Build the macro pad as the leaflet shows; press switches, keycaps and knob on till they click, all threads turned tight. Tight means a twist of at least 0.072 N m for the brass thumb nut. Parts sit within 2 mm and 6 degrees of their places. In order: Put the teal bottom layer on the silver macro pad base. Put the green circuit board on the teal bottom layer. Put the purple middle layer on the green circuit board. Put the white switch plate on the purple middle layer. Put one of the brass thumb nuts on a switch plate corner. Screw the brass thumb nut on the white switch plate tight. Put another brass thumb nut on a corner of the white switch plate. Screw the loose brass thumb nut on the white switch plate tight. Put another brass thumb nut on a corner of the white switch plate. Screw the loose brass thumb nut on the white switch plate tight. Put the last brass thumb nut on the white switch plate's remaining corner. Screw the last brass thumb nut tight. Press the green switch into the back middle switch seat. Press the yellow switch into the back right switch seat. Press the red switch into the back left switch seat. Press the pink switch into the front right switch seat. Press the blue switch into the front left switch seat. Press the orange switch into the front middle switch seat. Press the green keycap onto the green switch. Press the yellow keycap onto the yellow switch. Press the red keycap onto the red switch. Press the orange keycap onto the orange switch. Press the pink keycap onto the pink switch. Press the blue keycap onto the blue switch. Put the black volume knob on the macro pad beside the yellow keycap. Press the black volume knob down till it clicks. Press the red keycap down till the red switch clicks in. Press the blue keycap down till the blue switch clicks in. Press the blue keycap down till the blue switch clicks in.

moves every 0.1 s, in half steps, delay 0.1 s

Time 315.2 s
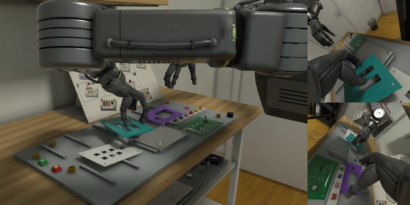C517 R526553481500600500415500447081t513490603i518589604m503590605r489590602l476588586e614490515 L489570436502600499418501443041t511486604i520434605m505432605r492465548l483468546e470507354

L530500494500548500500
L530500494500548498500e501502537
L532500494500548498500
L532500492500548500500
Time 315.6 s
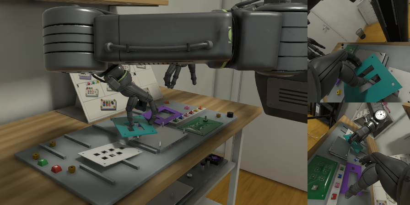C517 R526553481500600500415500447081t513490603i518589604m503590605r489590602l476588586e614490515 L494571435502600499405501468041t511486604i520434605m505432605r492465548l483468546e470509359

L532500492500548500500e503498537
L532498492500548500500e504484544
Re498498500 L530498494502548500500e505468548
L530498494502548500500e508458553
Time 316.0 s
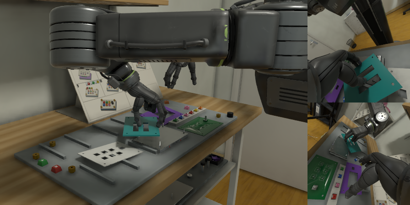C517 R526553481500600500415500447081t513490603i518589604m503590605r489590602l476588586e614490515 L499571434502600499400502497041t511486604i520434605m505432605r492465548l483468546e471508365

L530500494500548500500e510458551
L532500494500548500500e512464551
L532500494500548500500e514470552
L530498494500546500500e516470552
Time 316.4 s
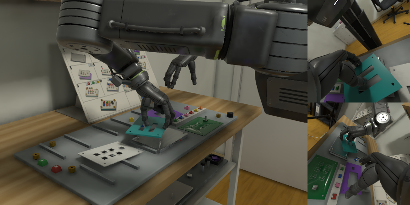C517 R526554481500600500415500447081t513490603i518589604m503590605r489590602l476588586e614490515 L504571433502600499403502525041t511486604i520434605m505432605r492465548l483468546e472501374

L528500493500544500500e519468551
L526502493500542500500e516478542
L522508494500532500500
L515510495500522500500
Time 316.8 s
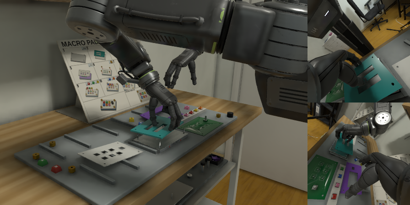C517 R526554481500600500415500447081t513490603i518589604m503590605r489590602l476588586e614490515 L509571432501600499414502550041t511486604i520434605m505432605r492465548l483468546e475496382

L509510496
hold
hold
hold
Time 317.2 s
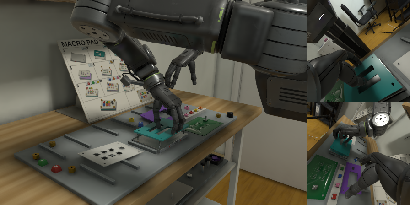C517 R526553481500600500415500447081t513490603i518589604m503590605r489590602l476588586e614490515 L510573432501600499419502559041t511486604i520434605m505432605r492465548l483468546e476497385

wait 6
L498500498502502500500
L496500497e503490505
L496502497502502502500e505486507
L498502498e508484514
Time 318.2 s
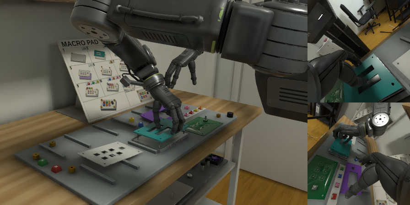C517 R526553481500600500415500447081t513490603i518589604m503590605r489590602l476588586e614490515 L510573432501600500419501559041t511486604i520434605m505432605r492465548l483468546e476497385

L498504498e506490511
L500506498
L500510498
L501512496
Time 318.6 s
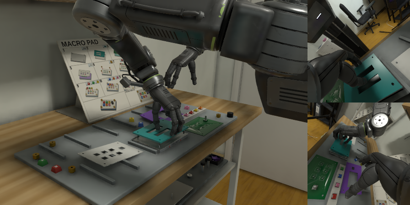C517 R527553481500600500415500447081t513490603i518589604m503590605r489590602l476588586e614490515 L510574432500600500419501559041t511486604i520434605m505432605r492465548l483468546e477494386

L500512498
L500512498
L500512498
L500514498
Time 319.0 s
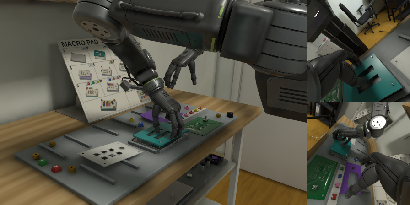C517 R526553481500600500415500447081t513490603i518589604m503590605r489590602l476588586e614490515 L510577432500600499420501559041t511486604i520434605m505432605r492465548l483468546e477496387

L500512498
L500508498
L500504498
hold
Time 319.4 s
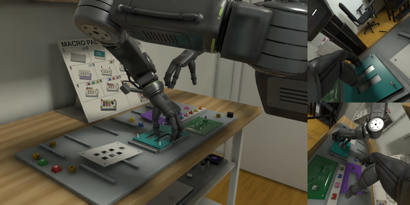C517 R527553481500600500415500447081t513490603i518589604m503590605r489590602l476588586e614490515 L510578432500600499420501559041t511486604i520434605m505432605r492465548l483468546e477497387

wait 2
Ri499500500m500490501r500495501l500499500
Ri497500500m500463490r500472498l501485506
Ri496500500m501450470r501448478l504459500
Ri496500500m502462461r502452460l506447479
Rm502482470r501473458l504462462
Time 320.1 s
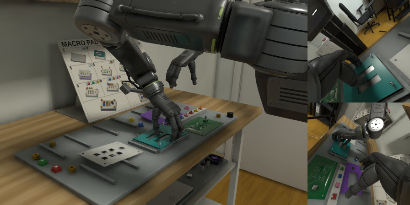C517 R527553481500600500415500447069t513490603i515589604m504554596r490561599l478571591e614490515 L510578432501600499420501559041t511486604i520434605m505431605r492465548l483468546e477497387

Rr500493475l501484465
Rm500498494r500499492l500500483
Rm500500496r500500498l501500496
R503500496500496500500t500505501i500495501m500500497r501500497l501500497 Lt502488498i499506499m500506499
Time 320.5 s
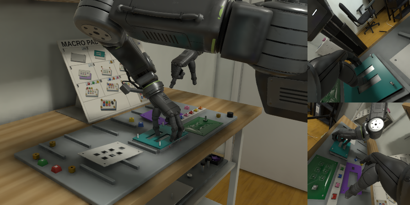C517 R527553481500600500415500447060t513489603i513588604m505537566r491533559l481532553e614490515 L510578432501600499420501559041t511486604i520434605m505431605r492465548l483468546e477497387

R507504495500484500500t500509500i500490496 Lt500499500i500501500m500501500
R511512494500468500500t500511496i500488492 Lt500501500i500499500m500499500
R520520494500450500500t500513489i500491489 Lt500502500i500498500m500498500
R524526492500436500500t500512487i500491488 L500496498t500503500i500497500m500497500
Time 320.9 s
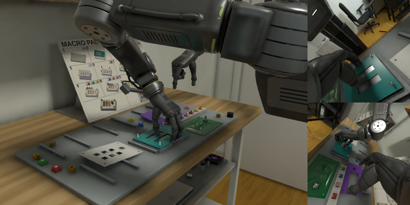C517 R527554480500600500419500441045t513498603i513576603m505537563r492533556l482532550e614491515 L510578432501600499420501559041t511486604i520434605m505431605r492465548l483468546e477497387

R528528491500426500500t500511490i500490493 L500484498t500504500i500496500m500496500
R531530490500420500500t501511495i501489496 L495470495500494500500t500505500i500496500m500496500
R531530488500418500500t501510498i501490499e463526501 L486458487500480500500t501505500i500499500m500499500r500500502l500500501e492474470
R531532488500416500500t501510499i500495500e457522500 L472456478500460500500t501503500m500502500r500502503e484470444
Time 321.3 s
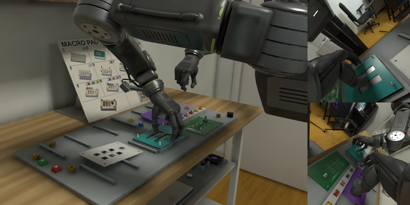C517 R531558480500600500444500417027t513511591i513566592m505537563r492533556l482532550e611498516 L510577432500600500419501559047t511489604i520431605m505428605r492465548l483468546e477496386

R531530488500418500500t501507500i501495500e454518497 L457458471500440500500t501501500m500503500r500501505l500499503e479472418
R529530487500418500500t500499500i500499500e452518497 L445464467500428500500e479480400
R531532490500418500500t500502499i501492497m500500498r500500498l500501499e450514494 L440466464500422500500t501499500e480498386
R531532490500418500500t500499500i500498500m500500499r500501500l500501500e443498491 L440468462500420500500r499500502l500500501e485506381
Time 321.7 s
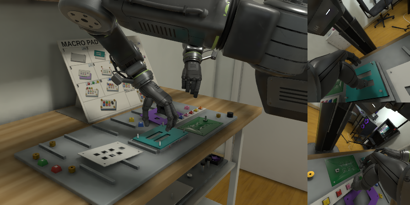C517 R537565478500600500497500400013t514522590i514557591m505537563r492533556l482532550e605501516 L503569428500600500405500532050t512492604i520430605m505429605r492467553l482468548e474491374

R531532490502418500500t500503500e435478487 L440466462500418500500l500500501e491516378
R531530490502418500500t500505499i500496500r499500500l501500500e430462482 L441468460500418500500l500500501e500520378
R531532490502418498500t500501500i500501501m500500501e429462478 L440468462500418500500r500500501e507524381
R530532492502424498500l500499500e435470477 L440468462500418500500e515512391
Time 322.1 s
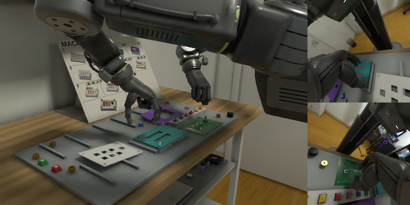C517 R542571476499600500544500410010t514523590i515554591m505537562r492534556l482533550e595499514 L493564422500600500401500484049t512491604i520430605m505430605r491467555l482467550e471493352

R525534495502436498500e447488481 L440468464500418500500
R519536498500454500500e460502486 L442466464500418500500
R513536498500474500500r501500501 L444466465500420500500
R506528499 L444468465500422500500e530516418
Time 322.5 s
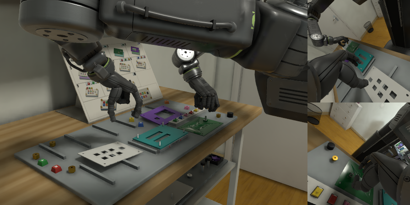C517 R546576475500600500576500434010t514523590i515555592m505537562r491534555l482532550e586496511 L482558415500600500421500439049t512491604i520430605m505430605r492467555l482467550e475494334

R504516499 L445470467500424500500
R502506498 L453478470500434500500
L465490479500450502500
L480500486500468502500
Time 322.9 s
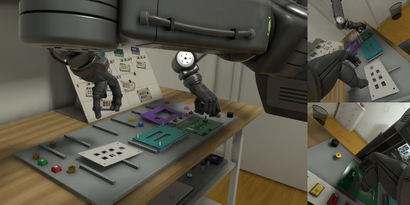C517 R547580475500600500579500438010t514523590i515555592m505537562r492534556l482532550e584497511 L472553410500600500455500410049t512491604i520430605m505430605r492467555l482467550e480496320

L491502494
hold
hold
hold
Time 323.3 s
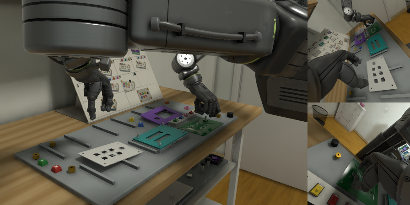C517 R547580475500600500579500438010t514523590i515555592m505537562r492534556l482532550e584497511 L469554408500600500468500405049t512491604i520430605m505430605r492467555l482467550e482497317

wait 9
R502500500 L504500501
hold
hold
hold
R504512501
R504524501
R504530501
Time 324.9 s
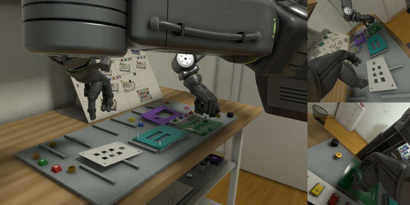C517 R547581475500600500578500438010t514523590i515555592m505537562r492534556l482532550e584498511 L469554408500600500468500405049t512491604i520430605m505430605r492467555l482467550e482497317

R502524500
R502514500
hold
hold
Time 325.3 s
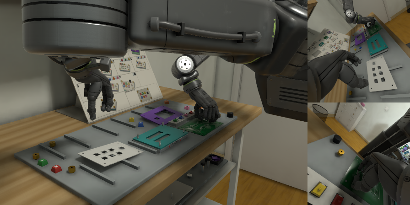C517 R547585475500600500578500438010t514523590i515555592m505537562r492534556l482532550e583500511 L469554408500600500468500405049t512491604i520430605m505430605r492467555l482467550e482497317

hold
Rt500505500i500495500
hold
hold
Rt500501500i500495500
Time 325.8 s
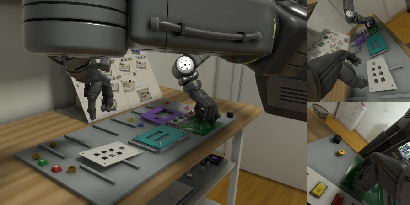C517 R547585475500600500578500438006t514526590i515552591m505537562r492534556l482532550e583501511 L469554408500600500468500405049t512491604i520430605m505430605r492467555l482467550e482497317

Rt500497500
Ri500495500
Rt501503499i501497499r500500499
Rt502512495i502491494m500500498r500500498l500501498
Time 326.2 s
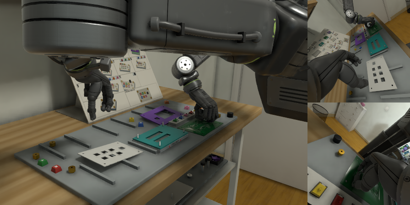C517 R547585475500600500578500438005t514525590i515548592m505537562r492534556l482532550e583501511 L469554408500600500468500405049t512491604i520430605m505430605r492467555l482467550e482497317

Rt502519490i503486489m500500497r500500497l501500498 L502498500
Rt503519489i504484487
Rt503520489i504482487m500500497r500500497l501500498
Rm500500497
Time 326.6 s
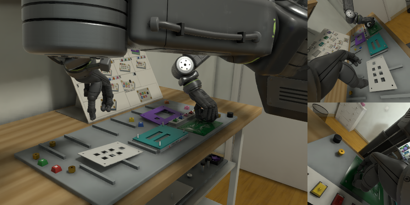C517 R547585475500600500578500438002t515527590i516547591m505537560r492534553l483533548e583501511 L469554408500600500468500405049t512491604i520430605m505430605r492467555l482467550e482497317

Rr500500498l500500498
Rt502520488i504481486m500500497r500500498l500500498
hold
Rm500500498r499500498l500501498
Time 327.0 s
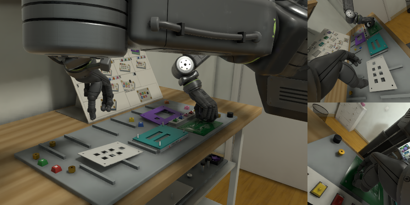C517 R547585475500600500579500438002t515527591i516547592m506537556r492533550l482533545e583500511 L469554408500600500468500405049t512491604i520430605m505430605r492467555l482467550e482497317

Rm500500498r499500498l501499500
Rl501499501
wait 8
R502496500
R502490500
R502478498
